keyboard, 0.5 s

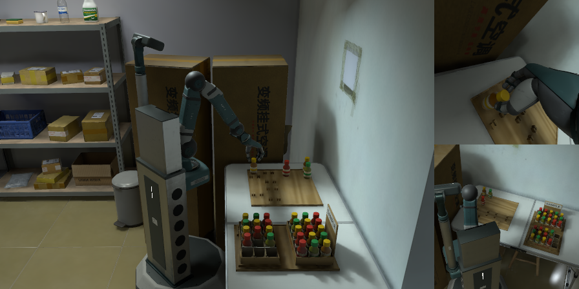R 190 966 1939, 0 100 0, 93 0 37, 37, tips 15 21 124, 22 73 125, 4 73 126. Base. Camera 1063, -1 41 91, 100 2 0

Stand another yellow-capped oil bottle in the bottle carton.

> f1 x11 thumb 0 7 0 index 0 -4 0 middle 0 -7 0
